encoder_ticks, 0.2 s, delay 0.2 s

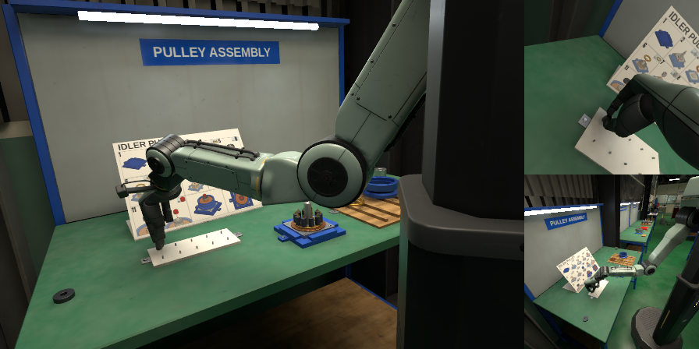R joints -82 25 74 -20 -64 31, 224 662 32, 3 4 -100, 60 80 5, 0, tips 19 42 148, 22 70 150, 8 53 85, -13 49 75. Torso joints 736. Base. Camera -360 150 352, 91 34 -23, 33 -94 -7
1119,2333,2889,1823,1316,2406,0,19,42,148,22,70,150,8,53,85,-13,49,75,736,0,0,2048

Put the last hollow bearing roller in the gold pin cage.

1144,2307,3022,1860,1227,2333,0,21,51,146,23,61,147,8,53,80,-13,49,71,736,0,0,2048
